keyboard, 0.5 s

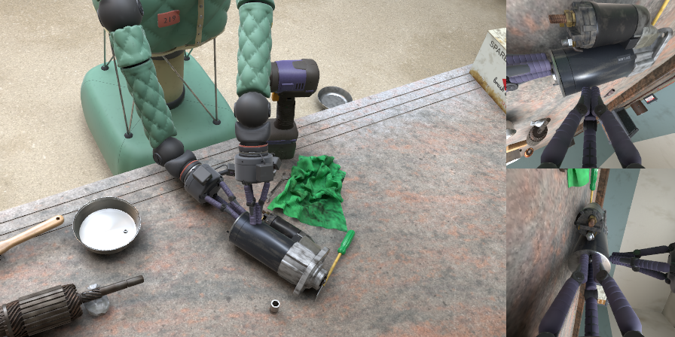R 94 1156 888, 74 9 -67, 49 -75 44, 8. L 124 1101 837, 11 80 -60, 99 -16 -4, 2. Camera 1648, 8 74 67, 99 -11 0

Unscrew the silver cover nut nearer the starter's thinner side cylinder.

R> r1 i1 l1 z15 L> x2
